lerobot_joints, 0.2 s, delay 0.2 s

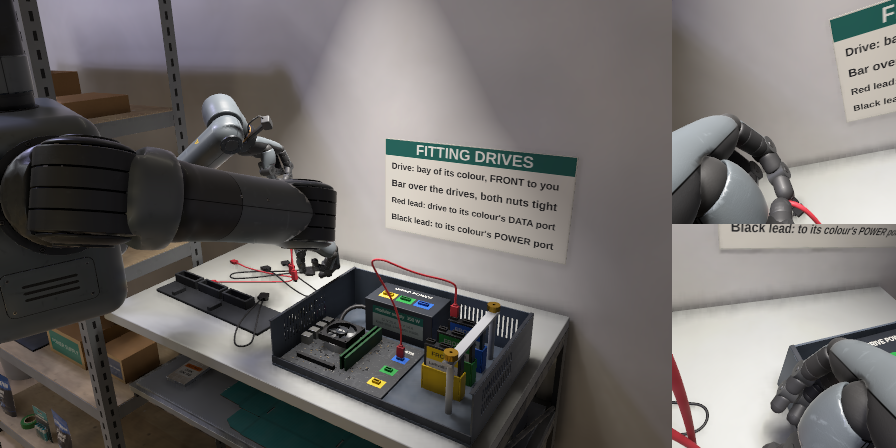R joints 74 7 -90 72 43 -64 127, 586 201 119, -2 40 -92, 90 -38 -19, 26, tips 17 26 124, 25 68 125, 6 68 124, -13 40 67. L joints 17 32 -8 126 10 -99 67, 569 285 302, 24 -20 -95, -77 -64 -6, 0, tips 17 -38 107, 24 -51 109, 6 -45 65, -13 -42 58. Torso joints 713. Base. Camera 10 -790 636, 51 79 -34, 83 -55 -3
{"right_j1.pos": 74.4, "right_j2.pos": 7.4, "right_j3.pos": -89.7, "right_j4.pos": 71.9, "right_j5.pos": 42.6, "right_j6.pos": -64.4, "right_j7.pos": 126.7, "right_grip.pos": 27, "right_thumb_x.pos": 16.7, "right_thumb_y.pos": 25.6, "right_thumb_z.pos": 123.7, "right_index_x.pos": 25.5, "right_index_y.pos": 68.4, "right_index_z.pos": 124.9, "right_middle_x.pos": 5.6, "right_middle_y.pos": 68.4, "right_middle_z.pos": 124.3, "right_ring_x.pos": -13.1, "right_ring_y.pos": 39.9, "right_ring_z.pos": 66.7, "left_j1.pos": 16.6, "left_j2.pos": 32.0, "left_j3.pos": -8.3, "left_j4.pos": 125.5, "left_j5.pos": 9.9, "left_j6.pos": -98.5, "left_j7.pos": 66.9, "left_grip.pos": 0, "left_thumb_x.pos": 17.2, "left_thumb_y.pos": -38.3, "left_thumb_z.pos": 107.1, "left_index_x.pos": 24.3, "left_index_y.pos": -50.9, "left_index_z.pos": 108.8, "left_middle_x.pos": 5.6, "left_middle_y.pos": -44.9, "left_middle_z.pos": 64.8, "left_ring_x.pos": -13.5, "left_ring_y.pos": -42.2, "left_ring_z.pos": 57.7, "t1.pos": 712.8, "forward.pos": 0.0, "left.pos": 0.0, "turn_left.pos": 0.0}

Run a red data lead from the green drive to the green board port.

{"right_j1.pos": 74.4, "right_j2.pos": 7.4, "right_j3.pos": -89.8, "right_j4.pos": 71.9, "right_j5.pos": 42.6, "right_j6.pos": -64.4, "right_j7.pos": 126.7, "right_grip.pos": 27, "right_thumb_x.pos": 16.8, "right_thumb_y.pos": 25.9, "right_thumb_z.pos": 123.7, "right_index_x.pos": 25.1, "right_index_y.pos": 68.5, "right_index_z.pos": 124.9, "right_middle_x.pos": 5.6, "right_middle_y.pos": 68.4, "right_middle_z.pos": 124.3, "right_ring_x.pos": -13.3, "right_ring_y.pos": 40.2, "right_ring_z.pos": 66.2, "left_j1.pos": 16.6, "left_j2.pos": 32.0, "left_j3.pos": -8.3, "left_j4.pos": 125.5, "left_j5.pos": 9.9, "left_j6.pos": -98.5, "left_j7.pos": 66.9, "left_grip.pos": 0, "left_thumb_x.pos": 17.6, "left_thumb_y.pos": -41.8, "left_thumb_z.pos": 105.7, "left_index_x.pos": 23.3, "left_index_y.pos": -46.9, "left_index_z.pos": 106.3, "left_middle_x.pos": 5.6, "left_middle_y.pos": -44.4, "left_middle_z.pos": 65.1, "left_ring_x.pos": -13.3, "left_ring_y.pos": -41.4, "left_ring_z.pos": 58.3, "t1.pos": 712.8, "forward.pos": 0.0, "left.pos": 0.0, "turn_left.pos": 0.0}
